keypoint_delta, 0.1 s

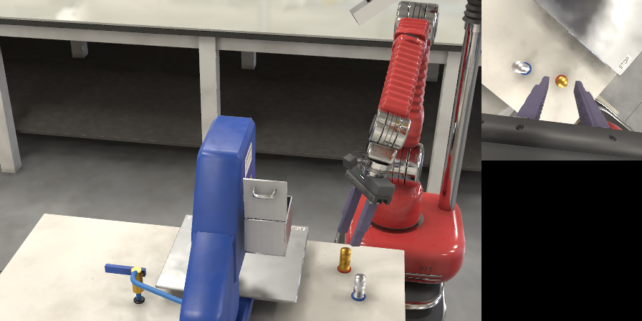R 251 1030 1424, -27 96 -12, -38 1 93, 48. Camera 1135, 0 50 86, 100 0 0

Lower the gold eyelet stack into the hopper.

R496525500498501506503501495
